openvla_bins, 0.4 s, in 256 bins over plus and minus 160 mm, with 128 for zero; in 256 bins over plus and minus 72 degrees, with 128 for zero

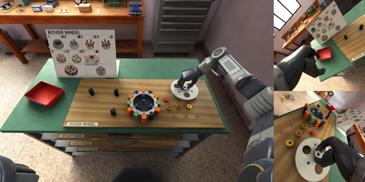R 285 -23 744, 0 62 79, -100 -1 0, 21, tips 15 26 124, 24 61 126, 6 63 125, -10 42 56, -22 42 51. L -499 8 417, 0 62 79, 0 79 -62, 25, tips 15 -19 125, 15 -75 126, 6 -44 75, -10 -40 66, -21 -39 59. Base. Head 0 52. Camera 637, 0 -61 -79

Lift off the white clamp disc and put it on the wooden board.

129 133 134 129 128 128 16 128 128 128 128 128 128 128 128 128 128 128 128 128 128 128 139 130 132 128 132 133 67 128 128 128 128 128 128 128 128 128 128 128 128 128 128 128 128 128 128 128 128
